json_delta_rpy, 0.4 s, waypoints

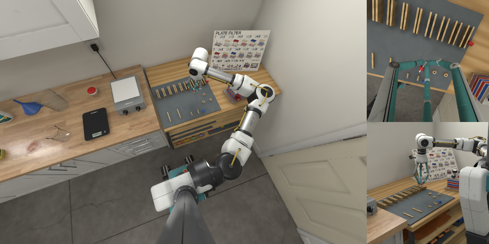R 584 -316 129, 2 0 -100, -26 -96 -1, 6, tips 0 -17 200, 7 0 199, -5 0 199. Base. Camera 68 -28 978, 33 -13 -93, -36 -93 0

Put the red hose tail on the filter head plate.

{"arm": {"position": {"x": -17.8, "y": -165.4, "z": 76.9}, "rotation": {"roll": -0.5, "pitch": -3.8, "yaw": 4.2}, "grip": 0.02, "thumb": {"thumb_x": 0.0, "thumb_y": 14.9, "thumb_z": -4.7}, "index": {"index_x": -3.2, "index_y": -11.6, "index_z": -3.5}, "middle": {"middle_x": 2.4, "middle_y": -10.1, "middle_z": -3.1}}, "base": {"forward": -0.1, "left": 0.0, "turn_left": 0.0}}
